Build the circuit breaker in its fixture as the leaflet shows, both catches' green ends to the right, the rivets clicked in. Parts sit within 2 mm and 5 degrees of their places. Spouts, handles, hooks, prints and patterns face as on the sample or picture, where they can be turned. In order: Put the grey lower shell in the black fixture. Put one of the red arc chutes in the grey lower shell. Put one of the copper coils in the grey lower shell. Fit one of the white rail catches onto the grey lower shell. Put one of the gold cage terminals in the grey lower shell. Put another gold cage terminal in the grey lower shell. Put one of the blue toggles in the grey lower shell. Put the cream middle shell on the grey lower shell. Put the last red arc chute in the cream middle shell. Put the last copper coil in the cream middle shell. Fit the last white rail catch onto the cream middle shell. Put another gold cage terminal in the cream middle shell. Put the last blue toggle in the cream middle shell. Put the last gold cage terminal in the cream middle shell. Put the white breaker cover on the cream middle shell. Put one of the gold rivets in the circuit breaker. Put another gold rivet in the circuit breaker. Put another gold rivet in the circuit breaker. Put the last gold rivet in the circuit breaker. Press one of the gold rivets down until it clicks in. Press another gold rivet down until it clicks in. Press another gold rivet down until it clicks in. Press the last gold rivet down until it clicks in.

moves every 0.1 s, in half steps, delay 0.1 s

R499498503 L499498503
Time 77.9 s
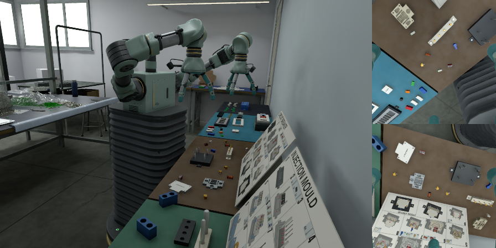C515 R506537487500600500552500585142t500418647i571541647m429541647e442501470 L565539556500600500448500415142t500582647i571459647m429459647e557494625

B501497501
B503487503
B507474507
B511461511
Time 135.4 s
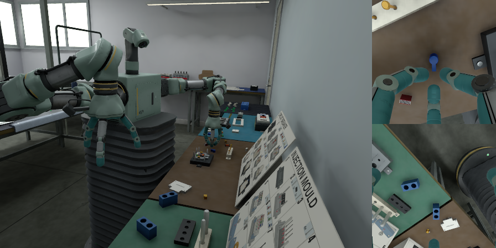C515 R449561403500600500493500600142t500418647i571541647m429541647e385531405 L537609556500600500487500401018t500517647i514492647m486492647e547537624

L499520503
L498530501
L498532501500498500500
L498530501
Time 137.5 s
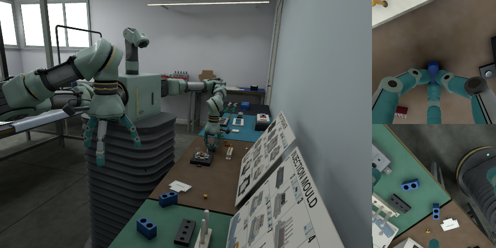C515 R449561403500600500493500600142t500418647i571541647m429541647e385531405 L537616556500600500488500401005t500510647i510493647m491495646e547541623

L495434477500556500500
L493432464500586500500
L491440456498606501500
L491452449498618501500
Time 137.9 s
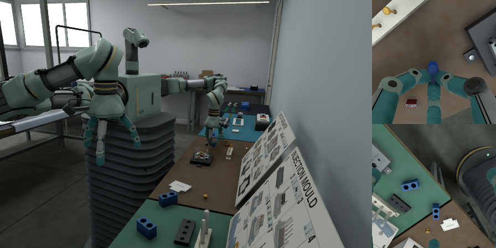C515 R449561403500600500493500600142t500418647i571541647m429541647e385531405 L536606552500600500458500409005t500509647i510493647m491495646e548535620

L491462449498624501500
L490470447500626500500
L491476449500626500500i496504498m505502498
L490482447500626500500
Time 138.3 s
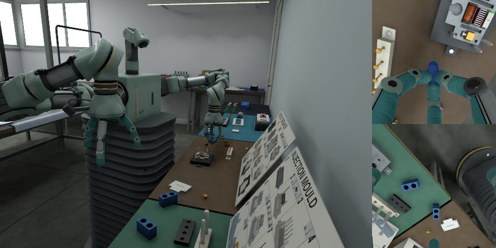C515 R449561403500600500493500600142t500418647i571541647m429541647e385531405 L535600543500600500411500455005t500509647i510493647m491495646e550527612

L491486449500626500500
L491490449498626501500
L491494449498626501500
L491500449498626501500
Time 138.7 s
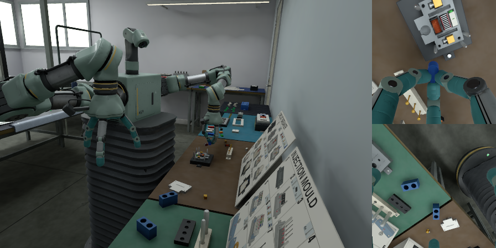C515 R449561403500600500493500600142t500418647i571541647m429541647e385531405 L534598534500600500403500523005t500509647i511494647m492494647e551522601

L490504447499626498500
L491512449499624498500
L490520452499618498500
L492530462500596500500
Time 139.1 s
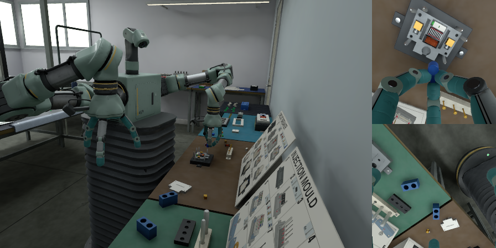C515 R449561403500600500493500600142t500418647i571541647m429541647e385531405 L532600526500600500440500580005t500509647i511494647m492494647e551519591

L494538473500570500500
L497542488500538500500
L498542497500518500500
L498530501
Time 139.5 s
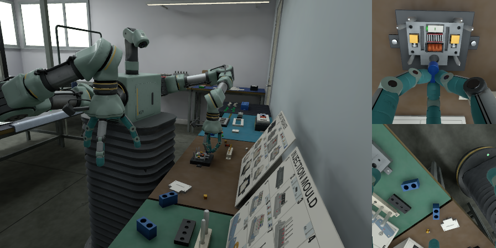C515 R449561403500600500493500600142t500418647i571541647m429541647e385531405 L532606521500600501474499597005t500509647i511494647m492494647e551520583

L498516501
hold
hold
hold
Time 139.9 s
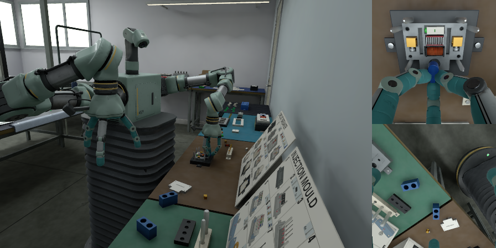C515 R449561403500600500493500600142t500418647i571541647m429541647e385531405 L532609521500600501475499597005t500509647i511494647m492494647e551523582

L499498506498494501500
L500498507499488503500
L500500507
Li495504497m503503498
L499502503
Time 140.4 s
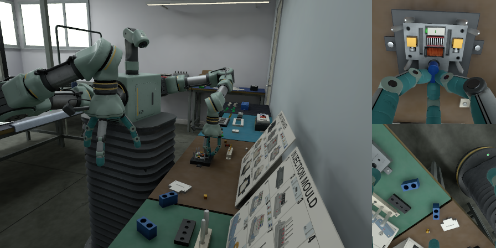C515 R449561403500600500493500600142t500418647i571541647m429541647e385531405 L532609521499600500471499596005t500509647i511494647m492494647e552523583

L499502503
L499504503
hold
hold
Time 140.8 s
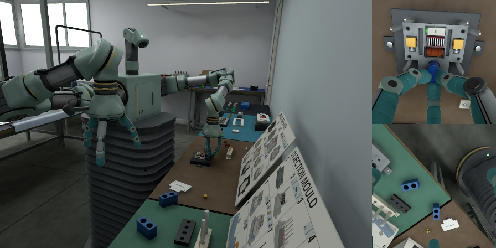C515 R449561403500600500493500600142t500418647i571541647m429541647e385531405 L532610521499600500470499595005t500509647i510494647m491495647e552524583

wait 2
Lt500498499i498502499m502501499
Lt500501500i499500500m501500500
Lt500502500i501499500m499499500
Lt500503500i503499500m497499500
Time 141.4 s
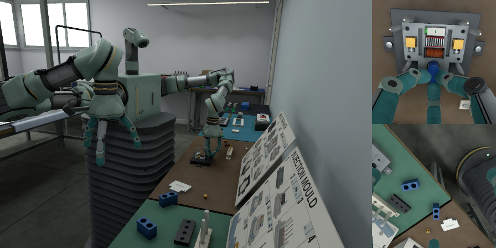C515 R449561403500600500493500600142t500418647i571541647m429541647e385531405 L532610521499600500470499595006t500510648i511493647m491495647e552524583

Lt500503500i504498500m496498500
Lm497499500
hold
hold
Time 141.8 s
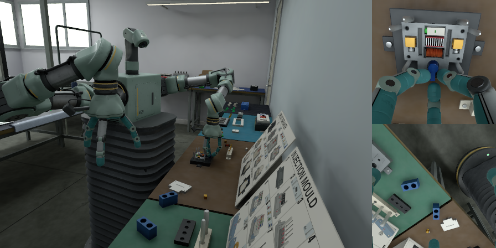C515 R449561403500600500493500600142t500418647i571541647m429541647e385531405 L532610522499600500470499595012t500514648i512493646m488493647e552524583

L498490501i504498501
L498476501i505498501
L492460503
L484450505i504498501
L473450510t500501500i499501500
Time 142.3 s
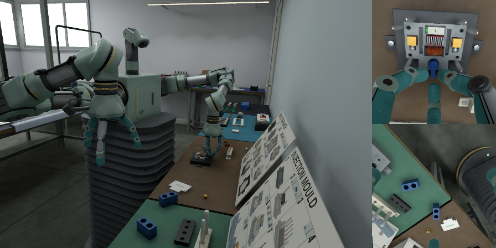C515 R449561403500600500493500600142t500418647i571541647m429541647e385531405 L532608521499600500470499595015t500514648i515491647m487493647e551522584

L464458511t500501499i496502499
L464472511t500500499
L477484508
hold
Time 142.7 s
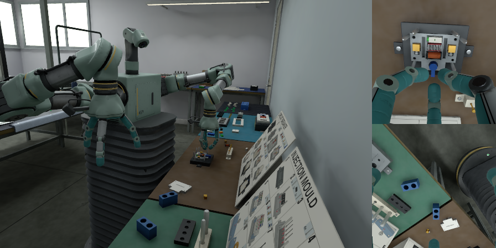C515 R449561403500600500493500600142t500418647i571541647m429541647e385531405 L527601523499600500470499595014t500515647i514492647m487493647e550518584

hold
hold
L502484503498494501500t500504500i503498500m497498500
L509470506500482500500t500512500i510494500m489493500
L528454513500456500500t500520500i518490500m483490500
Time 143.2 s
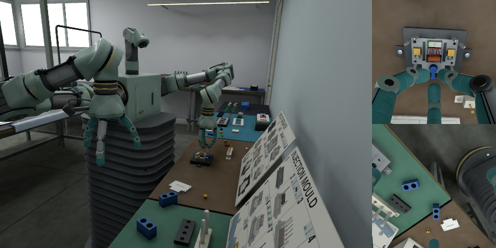C515 R449561403500600500493500600142t500418647i571541647m429541647e385531405 L526600523499600500470499595014t500515647i513492646m487493647e550517585

L546448520500428500500t500525500i522487500m478487500
L565450527500400500500t500525500i523487500m477487500
L577458531502382499500
L581468533502374499500
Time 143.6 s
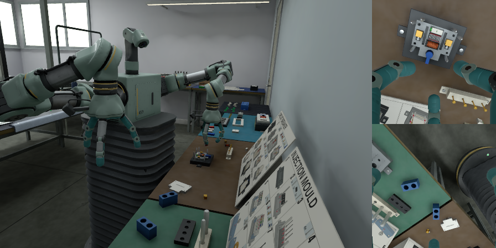C515 R449561403500600500493500600142t500418647i571541647m429541647e385531405 L532593525499600500441499581065t500541647i534480647m466480647e550514591

L584474534502372499500
L584480534502372499500
L584486534502372499500
L582490535502372499500
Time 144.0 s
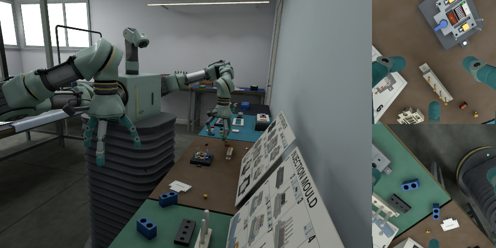C515 R449561403500600500493500600142t500418647i571541647m429541647e385531405 L545588530499600500403499523084t500550647i543475646m457475647e549515599

L582494535502370499500
L582496535502370499500
L584500534502370499500
L584502534502372499500
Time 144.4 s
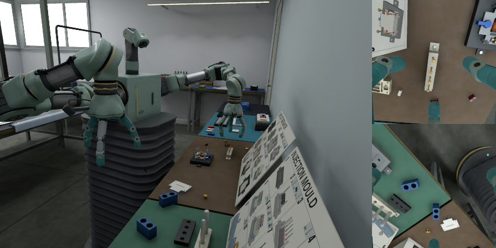C515 R449561403500600500493500600142t500418647i571541647m429541647e385531405 L559587535499600500411499454084t500550647i543475646m456475647e549517604

L584504534501372497500
L584506534501372497500
L581510533501370497500e504520500
L581514533499370498500e506520494
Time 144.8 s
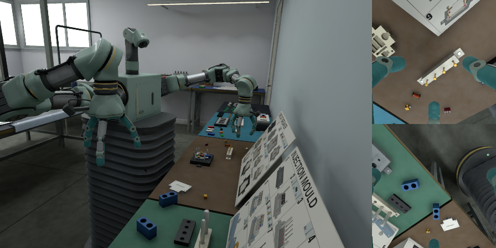C515 R449561403500600500493500600142t500418647i571541647m429541647e385532405 L572588540499600500463500407084t500550647i543475646m456475647e549520606

L582518535501370497500
L584524534502372499500
L584530534502372499500
L581540533500374500500
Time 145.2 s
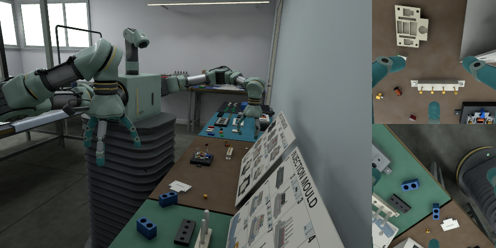C515 R449561403500600500493500600142t500418647i571541647m429541647e385532405 L586591545500600500534500406084t500550647i543475646m456475647e550523606

L577550531499378498500
L562562526499400498500
L545568521501428497500
L525566513501460497500
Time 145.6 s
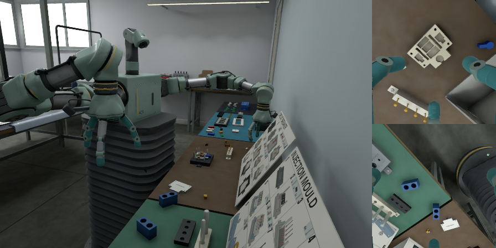C515 R449561403500600500493500600142t500418647i571541647m429541647e385532405 L599599550499600500585501448084t500550647i543475646m456475647e552531602

L510554508
L502534503
L498516501500498500500
hold
